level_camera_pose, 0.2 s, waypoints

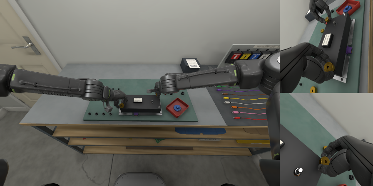R 101 467 396, 0 100 0, -2 0 100, 18, tips 13 23 104, 20 52 105, 5 55 106, -8 35 48, -18 34 43. L -97 468 321, -1 100 -1, -71 -2 -70, 19, tips 12 -25 104, 20 -56 105, 6 -56 105, -8 -35 47, -18 -35 43. Base. Head 0 49. Camera 558, 0 75 66, 100 0 0
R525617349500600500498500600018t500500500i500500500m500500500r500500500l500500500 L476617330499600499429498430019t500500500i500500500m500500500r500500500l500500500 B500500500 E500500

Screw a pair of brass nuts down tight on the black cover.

R525617349500600500556500583003t500510497i499494499m501491497 L476617331500600501401500486004t500487496i499507498m499509497 E495500
